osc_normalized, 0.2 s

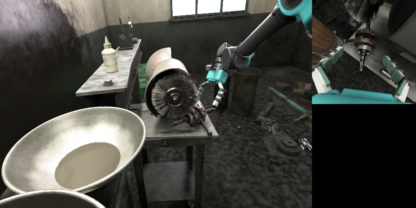R 349 -707 795, 47 40 -79, 43 -88 -18, 116. Camera 559 63 1206, 2 -89 -46, -100 1 -7

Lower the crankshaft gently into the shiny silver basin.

[0.020, 0.013, -0.027, 0.009, -0.004, 0.001, -1.00]
